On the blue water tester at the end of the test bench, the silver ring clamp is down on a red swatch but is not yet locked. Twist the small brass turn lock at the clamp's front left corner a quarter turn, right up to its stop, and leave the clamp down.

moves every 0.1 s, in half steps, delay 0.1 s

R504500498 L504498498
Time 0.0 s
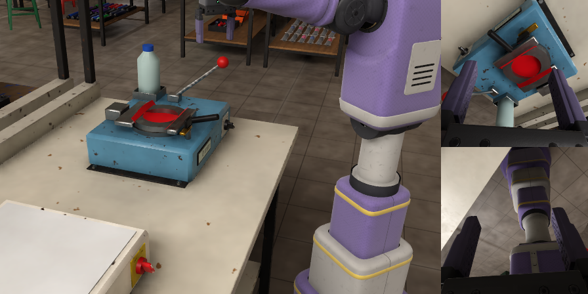C527 R555572583500600500588500547068e610535594 L502579538500600500412500453068e511537483

R504504500 L504504498
R504518500e494528501 L504518496e500510502
R504536500e492550503 L504536496e502524502
R504546498e492558503 L504546498e500536502
R504544498e494552503 L504544498e498538504
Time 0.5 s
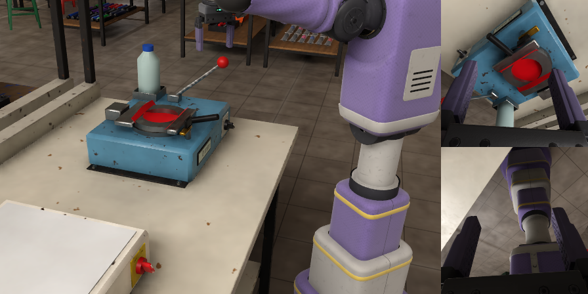C527 R555579583500600500588500547068e609544595 L502586538500600500412500453068e511542483

R504538498e494546503 L504538498e498536502
R506532499e494540501 L506530495e500532502
R506524497e494538499 L506522495e502530502
R504510498e492522497 L504510496
Re492508497
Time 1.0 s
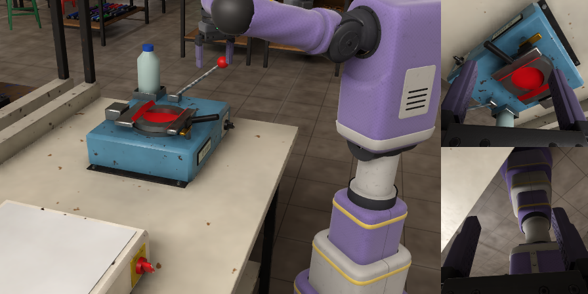C527 R556587583500600500588500547068e609553595 L502594539500600500412500453068e512550483

hold
hold
hold
L494510503500508500472
L485522508500518500500
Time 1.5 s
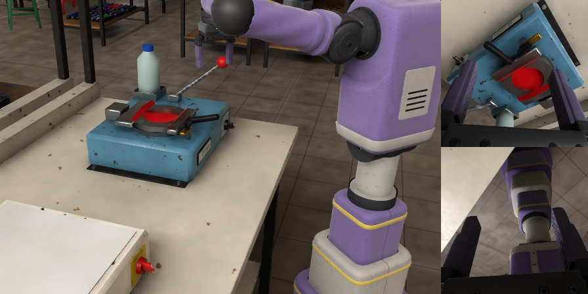C527 R555587583500600500588500547068e609554595 L502594539500600500411500454068e512550483

L475532513500526500500
L469540515500532502500
L468546517502536502500
L470548517502536502500
L473548515500534502500
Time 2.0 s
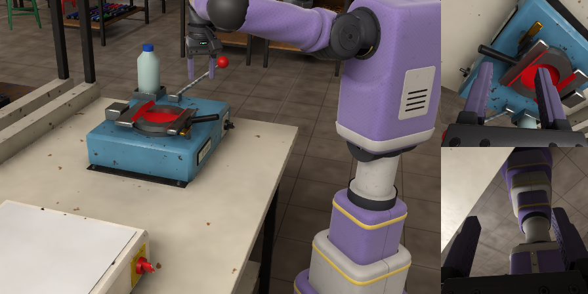C527 R555587583500600500588500547068e609554595 L492607544500600500401500484040e509549490

L475550513500536502500
L477552512502536502500
L481554510502534502500
L487552507500532502500
L490548505500530500500
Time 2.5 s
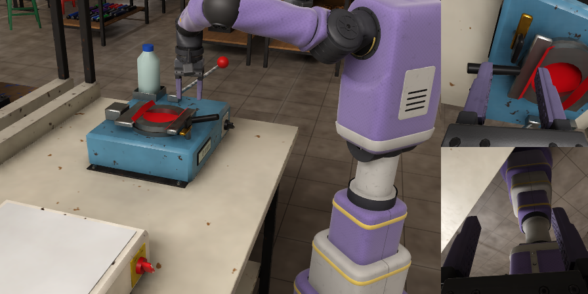C527 R555587583500600500588500547068e609554595 L486622547500600499401500516040e507551500

L496538502502524500500
L502526500502518502500
L504512498
hold
hold
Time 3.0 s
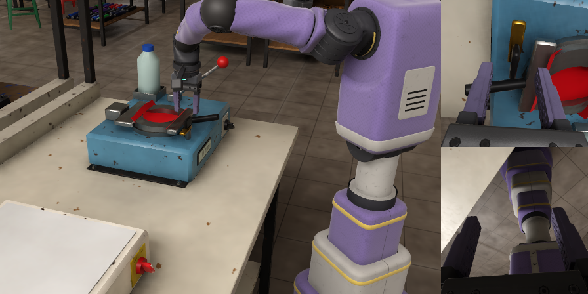C527 R555587583500600500588500547068e609554595 L485628548500600500404500529040e506554502

hold
hold
L506496497
L508494497
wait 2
L505514506500500500490
L503530514500502500482
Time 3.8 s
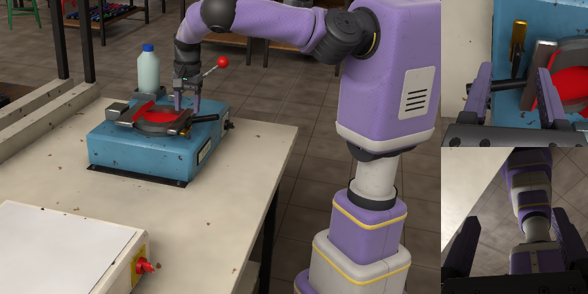C527 R555587583500600500588500547068e609554595 L485628548500600500404500529040e506554503

L504534516
L505534514
L507528507
L506518501
hold
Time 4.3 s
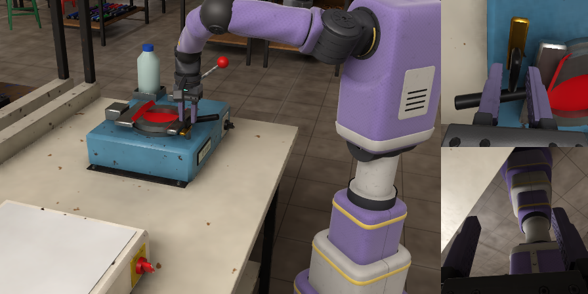C527 R555587583500600500588500547068e609554595 L486638552500600500405500530022e506557510

L504500498
hold
L504496500500500500478
hold
L504498498
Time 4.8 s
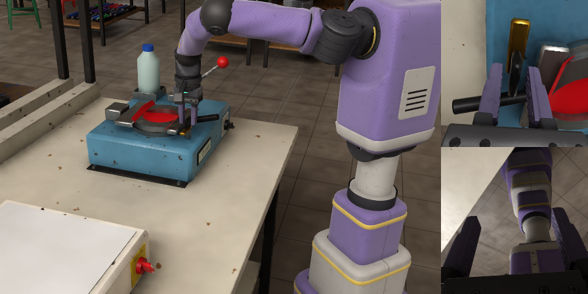C527 R555587583500600500588500547068e609554595 L486638552500600500405500530016e506557510

hold
hold
hold
L504498498500520500500
L504498498500542500500e501500510
L504498498500560500500e503492514
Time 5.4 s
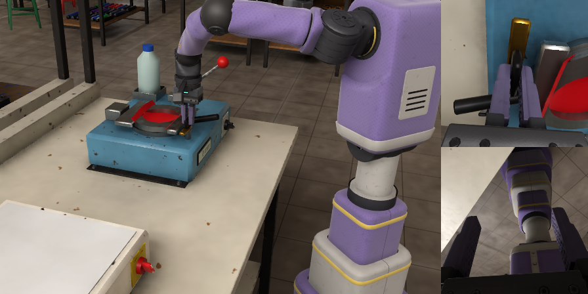C527 R555587583500600500588500547068e609554595 L486638552500600500408500540008e506557511

L504498498500576500500
L504498498500586502500
L504498498500590502500e501500508
L504498498500590500500
L504498498500590502500
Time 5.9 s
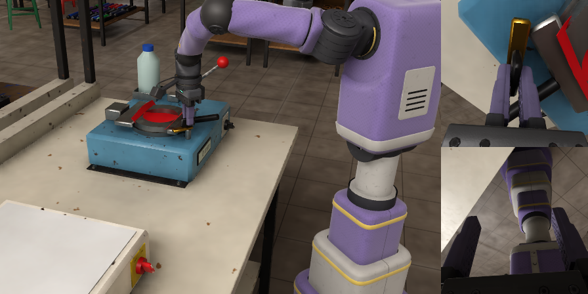C527 R555587583500600500588500547068e609554595 L486638552500600500453500588008e506556511

L502498498500582502500e501500510
L502498498500570502500
L502498498500554502500
L502498498500538502500
L502498498500526502500
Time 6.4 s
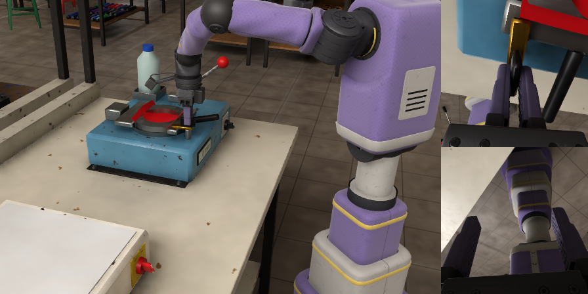C527 R556587583500600500588500547068e609554595 L486638552500600500522500598008e506557511

L502498498500516500500
L504498498500510500500
hold
hold
hold
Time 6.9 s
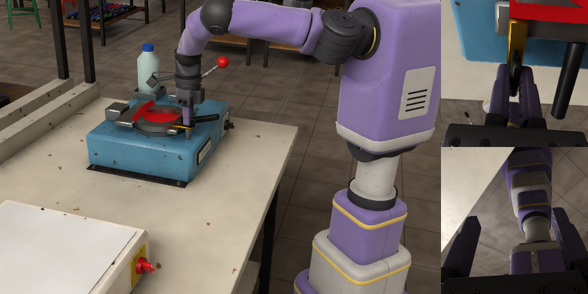C527 R555587583500600500588500547068e608554595 L486638552500600500534500594009e506557510

L504498498500502502511
hold
hold
hold
L504494500500502500520
L504478500
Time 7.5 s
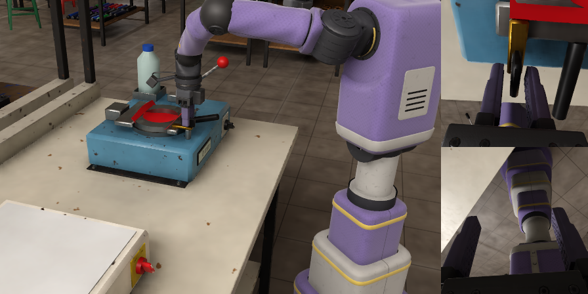C527 R555587583500600500588500547068e609554595 L486638551500600500535500594027e506557510

L506456497
L513434493
L523418488
L536414478
L547420471e511478449
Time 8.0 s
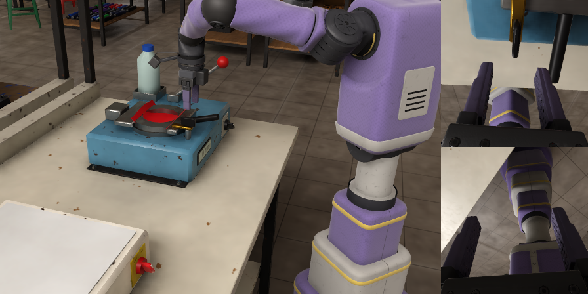C527 R555587583500600500588500547068e609554595 L490620549500600501535500594040e507550500

L549442471
L544468473
L526486483
hold
hold
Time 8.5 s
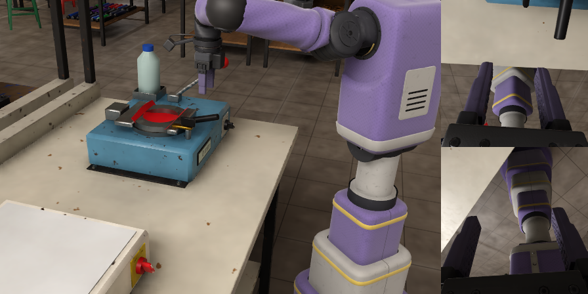C527 R555587583500600500588500547068e609554595 L498612545500600500535500594040e509550491

hold
hold
hold
hold
hold
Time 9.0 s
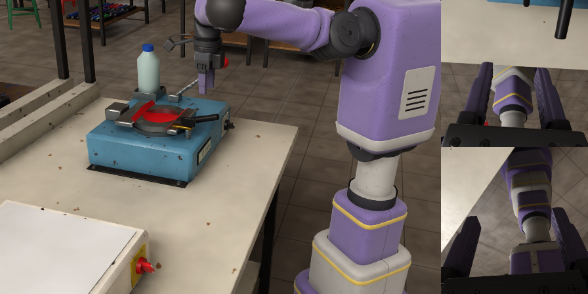C527 R555587583500600500588500547068e609554595 L498612545500600500535500594040e509550491

hold
hold
hold
hold
hold
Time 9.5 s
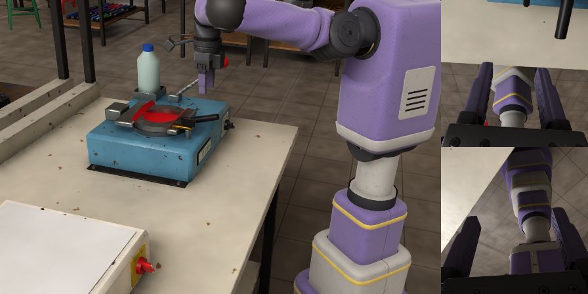C527 R555587583500600500588500547068e609554595 L498612545500600500535500594040e509550491

done
